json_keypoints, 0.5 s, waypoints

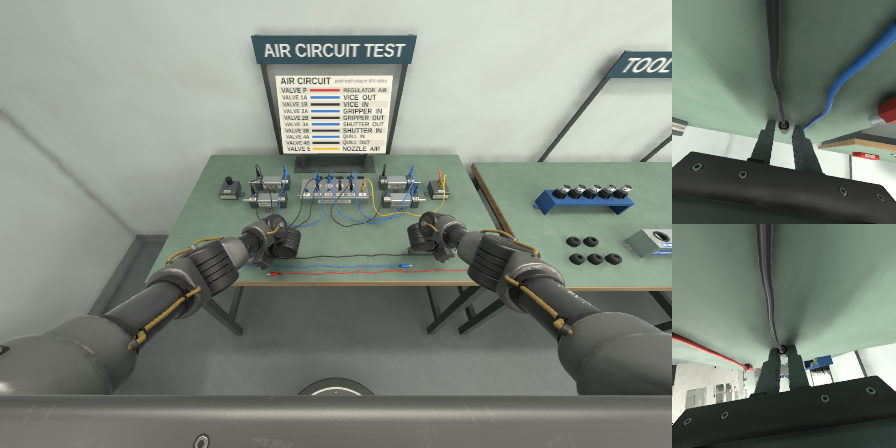R 603 -423 15, 15 -76 -64, 98 20 0, 12. L 572 307 15, 11 76 -64, -99 15 0, 25. Base. Head 0 52. Camera 124 0 775, 62 0 -78, 0 -100 0
{"right": {"points": [584.1, -332.1, 91.6, 587.1, -426.1, 15.3, 618.2, -419.8, 15.4]}, "left": {"points": [559.0, 215.6, 92.5, 550.2, 309.9, 15.4, 594.3, 303.4, 15.4]}, "base": [0.0, 0.0, 0.000], "head": [0.001, 0.900]}

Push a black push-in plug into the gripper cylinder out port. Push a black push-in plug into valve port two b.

{"right": {"points": [585.2, -333.3, 89.9, 593.8, -425.9, 13.3, 613.5, -421.9, 13.4]}, "left": {"points": [560.0, 215.9, 91.4, 563.1, 308.3, 14.3, 583.3, 305.3, 14.2]}, "base": [-0.2, 0.0, 0.000]}
